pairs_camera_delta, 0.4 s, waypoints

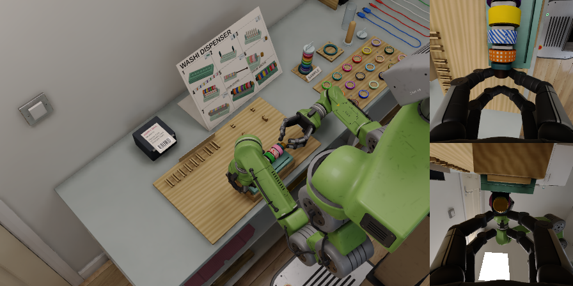R 247 -12 1569, -73 60 -34, 69 65 -33, 20, tips 19 -19 145, 18 17 145, -18 16 145, -18 -17 145. L 84 134 1520, -5 44 90, 69 67 -29, 19, tips 18 17 145, 18 -18 145, -18 -4 145, -18 5 145. Base. Camera 1462, -5 -53 -84

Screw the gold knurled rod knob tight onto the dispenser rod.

R: position x=-2 y=+9 z=+12 rotation rx=-0.1 ry=+0.0 rz=+0.0 grip=+10 thumb thumb_x=+0 thumb_y=-4 thumb_z=+0 index index_x=+0 index_y=+6 index_z=+2 middle middle_x=+0 middle_y=+6 middle_z=+2 ring ring_x=+0 ring_y=-6 ring_z=+2 | L: position x=+0 y=+0 z=+0 rotation rx=+0.0 ry=+0.0 rz=+0.1 grip=-15 thumb thumb_x=+0 thumb_y=-31 thumb_z=-17 index index_x=+1 index_y=+44 index_z=-29 middle middle_x=+0 middle_y=+42 middle_z=-35 ring ring_x=+0 ring_y=-42 ring_z=-35 | base forward=+0 left=+0 turn_left=+0.0
